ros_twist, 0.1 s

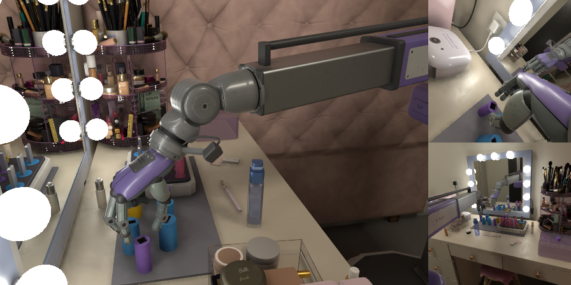R 868 268 90, 0 0 -100, 93 35 0, 36, tips 15 22 122, 24 73 123, 6 73 123, -8 32 78, -18 33 70. Camera 816 745 447, -13 -91 -40, -99 14 0

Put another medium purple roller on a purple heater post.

twist: {linear: {x: 0.000, y: 0.000, z: -0.070}, angular: {x: 0.00, y: 0.00, z: 0.00}}
gripper: {position: 0.027}
thumb: {thumb_x: 0.000, thumb_y: 0.040, thumb_z: 0.000}
index: {index_x: 0.000, index_y: -0.030, index_z: 0.000}
middle: {middle_x: 0.000, middle_y: -0.030, middle_z: 0.000}
ring: {ring_x: 0.000, ring_y: 0.000, ring_z: 0.000}
little: {little_x: 0.000, little_y: 0.000, little_z: 0.000}
